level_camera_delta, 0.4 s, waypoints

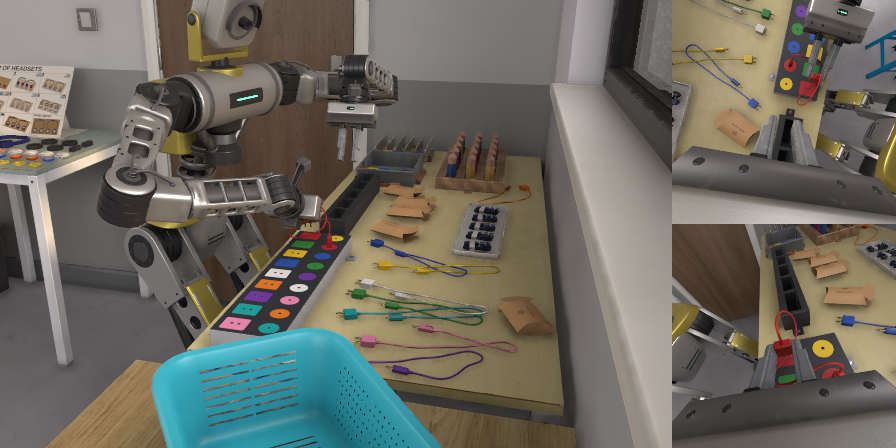R -65 479 1366, 23 51 83, 96 0 -26, 22. L 27 369 1474, -11 91 -41, -96 0 26, 22. Base. Camera 1320, 0 34 94, 100 0 0

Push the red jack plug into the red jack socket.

R502505502500500500478 L500500500
